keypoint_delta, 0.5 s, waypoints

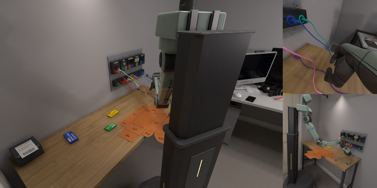R 111 628 1358, -35 91 23, 55 0 83, 9, tips 22 36 128, 23 76 130, 8 53 90, -13 48 79. Base. Camera 689, 0 45 89, 100 0 0

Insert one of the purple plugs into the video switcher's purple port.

R483541508503500502498500495t500500500i500500500m500500500r500500500 B500500500
